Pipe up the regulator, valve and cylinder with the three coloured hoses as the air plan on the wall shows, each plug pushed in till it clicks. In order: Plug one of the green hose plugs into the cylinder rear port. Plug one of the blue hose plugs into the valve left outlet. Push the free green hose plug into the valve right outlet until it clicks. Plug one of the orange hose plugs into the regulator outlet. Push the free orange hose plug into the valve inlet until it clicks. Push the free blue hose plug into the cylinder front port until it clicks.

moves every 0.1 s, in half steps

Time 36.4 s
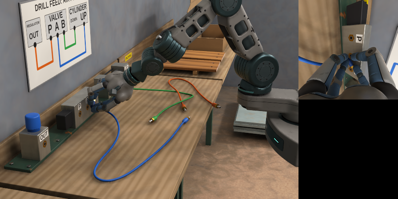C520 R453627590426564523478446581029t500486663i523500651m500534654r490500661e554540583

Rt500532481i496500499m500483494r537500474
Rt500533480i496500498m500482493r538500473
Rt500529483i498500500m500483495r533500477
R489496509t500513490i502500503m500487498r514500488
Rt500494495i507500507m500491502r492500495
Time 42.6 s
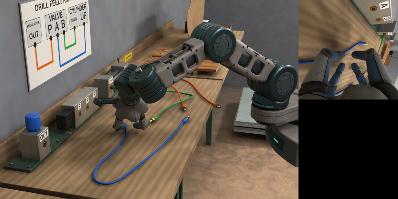C520 R483632572495573569568452556034t500473658i527500658m500526657r474500657e541561535

R514446561
R521450572498504500500
R525460574496504500500
R523470570496504500500
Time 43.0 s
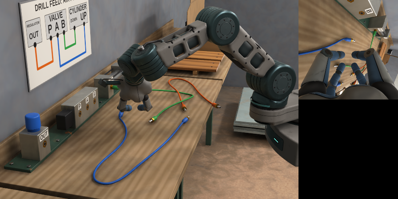C520 R486623584497573568569452555034t500473658i527500658m500526657r474500657e545551545

R520480557498504500500
R513490539498504500500
R509496523
R503498510
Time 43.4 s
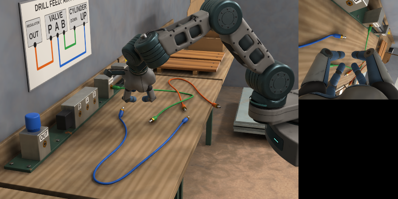C520 R490619595499575567570453554034t500473658i527500658m500526657r474500657e548547551

hold
hold
R488504503502500500500
R474508506506500500500
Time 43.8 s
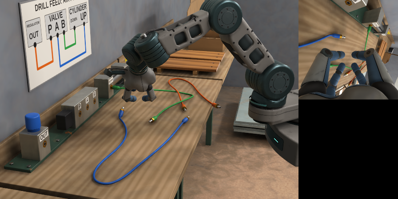C520 R489619596499574567570453553034t500473658i527500658m500526657r474500657e547547551

R449518513512502501500
R433528518518502499500
R435546518516500499500
R447556515510500501500
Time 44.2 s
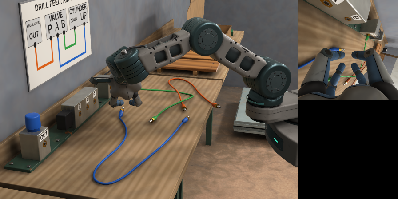C520 R477625599500567574570447548034t500473658i527500658m500526657r474500657e534563549

R469548508
R488536503
R498524500
R500520500
